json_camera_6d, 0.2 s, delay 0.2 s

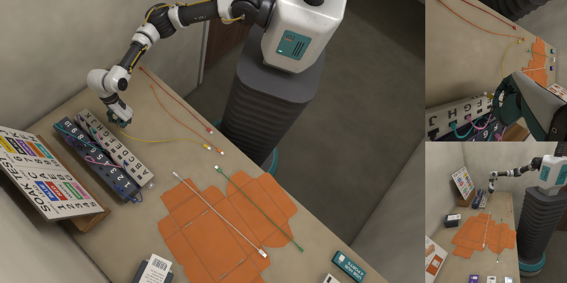R -378 -65 1196, -45 66 60, 88 23 41, 0, tips 18 39 106, 19 53 108, 6 44 64, -10 43 57, -22 41 52. Base. Camera 2041, 11 -40 -91
{"arm": {"position": [-0.378, -0.065, 1.196], "rotation": [-0.130, -0.717, 0.685, 0.882, 0.232, 0.411], "gripper": 0.000, "thumb": [0.018, 0.039, 0.106], "index": [0.019, 0.053, 0.108], "middle": [0.006, 0.044, 0.064], "ring": [-0.010, 0.043, 0.057], "little": [-0.022, 0.041, 0.052]}, "base": [0.000, 0.000, 0.000]}

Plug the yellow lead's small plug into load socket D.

{"arm": {"position": [-0.378, -0.057, 1.183], "rotation": [-0.105, -0.684, 0.722, 0.883, 0.270, 0.384], "gripper": 0.000, "thumb": [0.018, 0.042, 0.104], "index": [0.020, 0.049, 0.106], "middle": [0.006, 0.044, 0.067], "ring": [-0.010, 0.042, 0.059], "little": [-0.022, 0.041, 0.053]}, "base": [0.000, 0.000, 0.000]}
